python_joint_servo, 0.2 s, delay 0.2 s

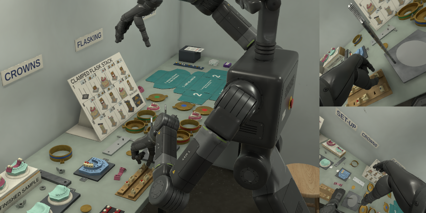R joints 128 4 -83 79 -91 97 -105, 431 73 510, 0 0 -100, 100 0 0, 96, tips 15 -12 123, 21 106 124, 4 106 125, -13 107 122, -28 104 102. L joints 26 28 -55 121 7 -91 59, 387 90 41, 0 0 -100, -100 1 0, 11, tips 15 -28 124, 15 -65 126, 6 -44 74, -10 -40 66, -22 -39 60. Torso joints 383. Base. Camera -288 1313 944, 40 -81 -43, -90 -44 0
right.servo_j([2.226, 0.069, -1.444, 1.372, -1.589, 1.702, -1.841])
right.gripper.move(0.096)
right.move_thumb(0.015, -0.012, 0.123)
right.move_index(0.021, 0.106, 0.124)
right.move_middle(0.004, 0.106, 0.125)
right.move_ring(-0.013, 0.107, 0.122)
right.move_little(-0.028, 0.104, 0.102)
left.servo_j([0.452, 0.494, -0.954, 2.112, 0.115, -1.593, 1.028])
left.gripper.move(0.011)
left.move_thumb(0.015, -0.028, 0.124)
left.move_index(0.015, -0.065, 0.126)
left.move_middle(0.006, -0.044, 0.074)
left.move_ring(-0.010, -0.040, 0.066)
left.move_little(-0.022, -0.039, 0.060)
torso.move(0.383)
base.move(0.000, 0.000, 0.000)

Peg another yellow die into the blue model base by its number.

left.servo_j([0.431, 0.497, -0.963, 2.085, 0.094, -1.550, 1.034])
left.move_middle(0.007, -0.044, 0.073)
left.move_little(-0.021, -0.039, 0.060)
